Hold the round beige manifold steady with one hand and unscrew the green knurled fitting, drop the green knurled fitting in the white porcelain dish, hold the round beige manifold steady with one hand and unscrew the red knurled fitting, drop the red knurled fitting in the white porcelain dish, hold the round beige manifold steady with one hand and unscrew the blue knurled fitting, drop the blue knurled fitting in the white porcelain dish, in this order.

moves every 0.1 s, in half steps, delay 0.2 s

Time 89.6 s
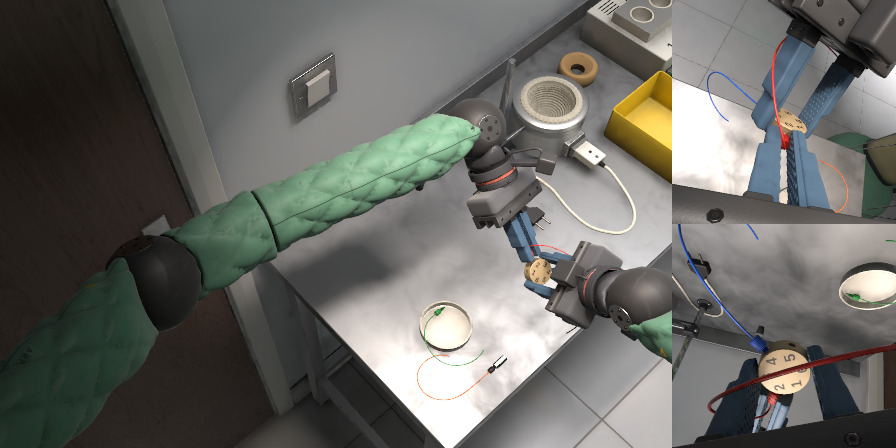C558 R560753383459570558449535422039e638672245 L557748386541570441447466423007e428694349

L497496497453422565500
L497496497453422565500e528482498
L497496497453420565500
L498496498453420565500
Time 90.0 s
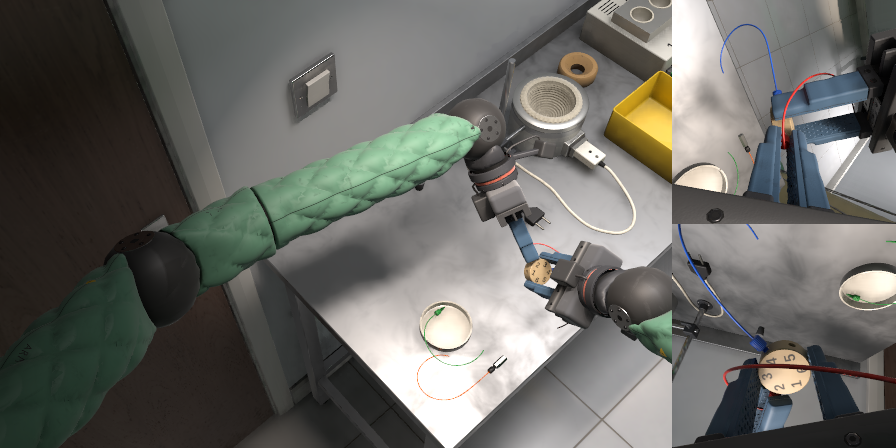C558 R560754383459570558449535422039e638672245 L557748386541570441517431429007e428692350

L497496497453422565500e530482498
L497496497455422565500e527474502
L497496497453420565500
L498496498453420565500e531480500
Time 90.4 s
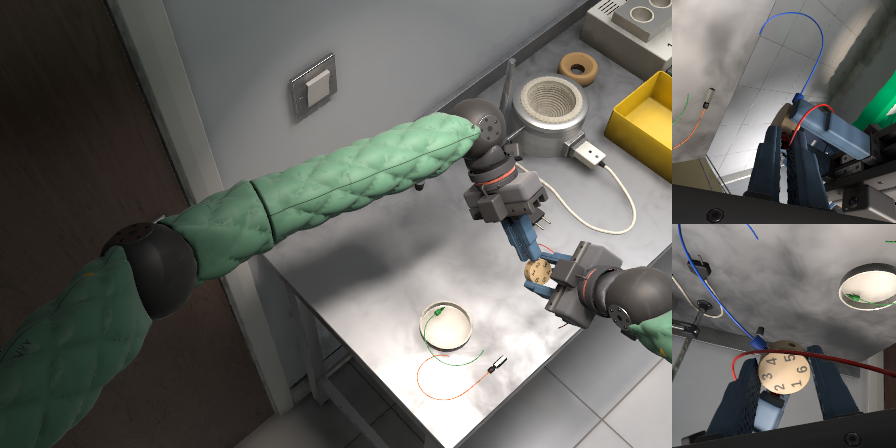C558 R560754383459570558449535422039e638672245 L557748386541570442577439480007e427689351

L497496497455422565500
L496496499453420567500
L495496497452422563500
L495496497453420565500e530484498
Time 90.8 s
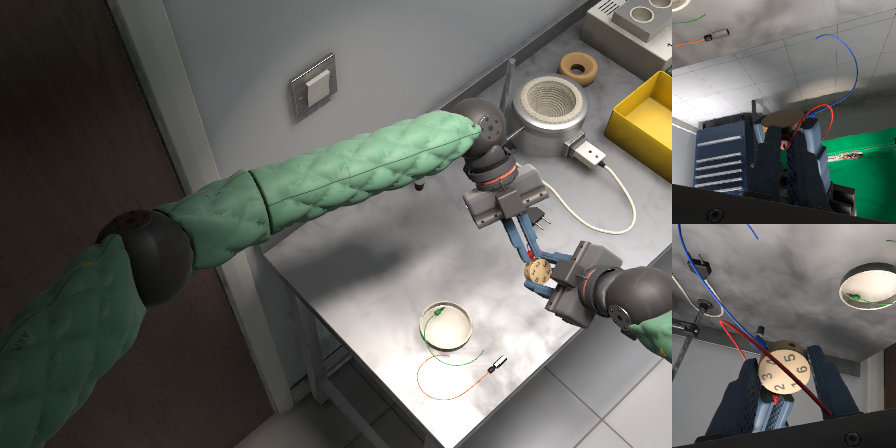C558 R560753383459570559449535422039e638672245 L557748386541570442589485544007e427686353

L497496497455422565500
R498496498502500500500 L498496498453420567500
L497498497451416568500e531480500
L497496497451418568500e532458505
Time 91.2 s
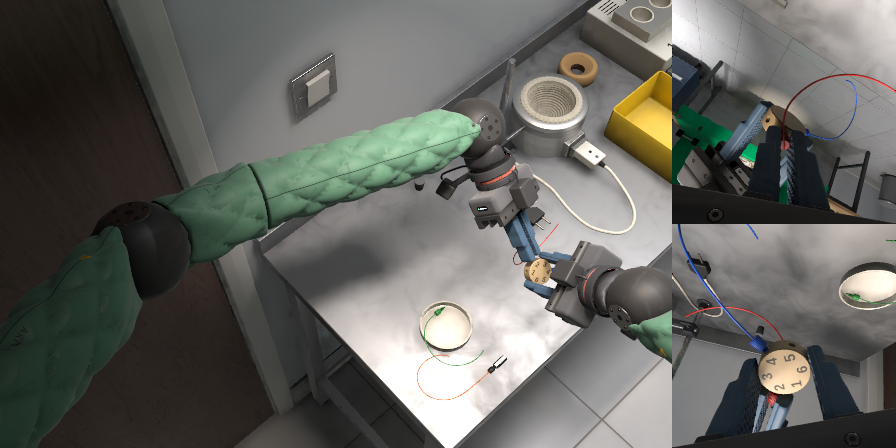C558 R560753383459570559449536422039e638672245 L557748386541570442544541580007e427684354

L497494497453420565514e537446511
L497496497467444548509
L495496497484474522500e534484495
R497496497
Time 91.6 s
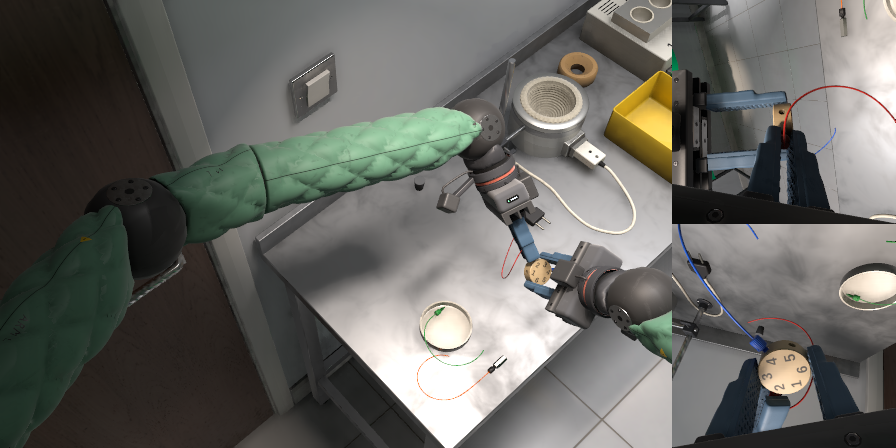C558 R560753383459570559449536422039e638672245 L557748386541570442477570568016e427674357

L496496499502504498500
L497496497518528478500
L499496496537560451500
L497496497546578437500e530562467
